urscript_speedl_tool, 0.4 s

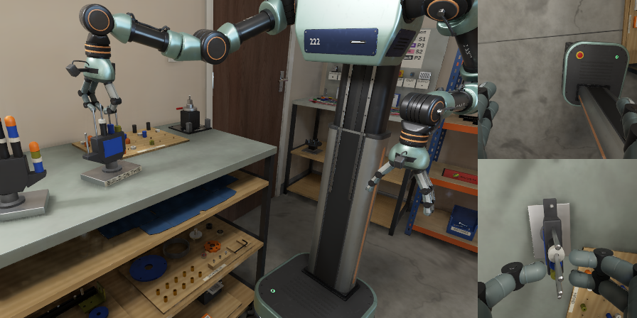R -371 182 792, -9 100 4, -88 -10 46, 21, tips 0 -19 129, 12 19 131, -12 19 131. L 434 349 676, 0 100 0, -66 0 75, 126, tips 0 75 145, 12 -74 147, -12 -74 147. Base. Camera 1226, 1 36 93, 100 -4 0

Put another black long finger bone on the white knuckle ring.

speedl(in_tool([-0.121, 0.031, -0.028, 0.00, 0.01, -0.30]), a=5) # right
rq_move(210) # right
set_thumb([0.000, -0.003, 0.001]) # right
set_index([0.000, 0.000, 0.000]) # right
set_middle([0.000, 0.000, 0.000]) # right
speedl(in_tool([0.000, 0.000, 0.000, 0.00, 0.00, 0.00]), a=5) # left
rq_move(0) # left
set_thumb([0.000, 0.000, 0.000]) # left
set_index([0.000, 0.000, 0.000]) # left
set_middle([0.000, 0.000, 0.000]) # left
set_base([0.000, 0.000, 0.000])
